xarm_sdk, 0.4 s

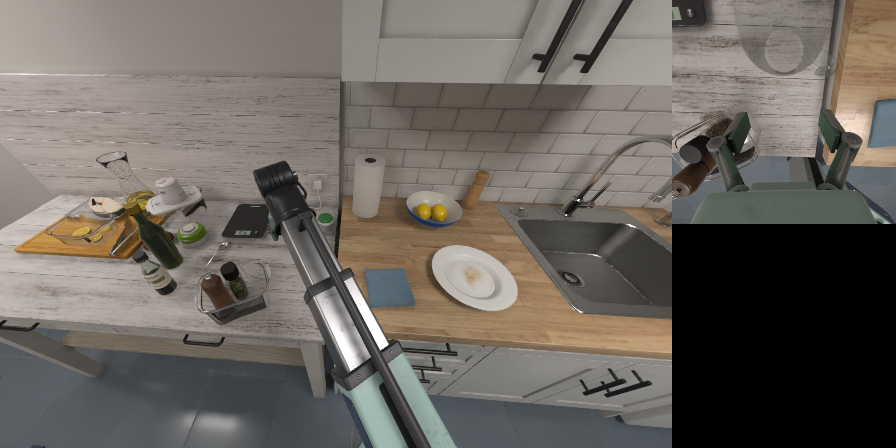R 268 632 141, 19 18 -96, 68 -74 0, 86. Base. Camera 16 227 600, 55 51 -66, 68 -73 0
arm.set_servo_cartesian([268.3, 631.7, 140.7, -179.8, -15.3, 42.5])
arm.set_gripper_position(761)
base.move(0.0, 0.0, 0.0)

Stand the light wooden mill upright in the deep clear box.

arm.set_servo_cartesian([384.4, 578.9, 146.4, -180.3, -16.5, 41.9])
base.move(-0.2, 0.1, 0.0)
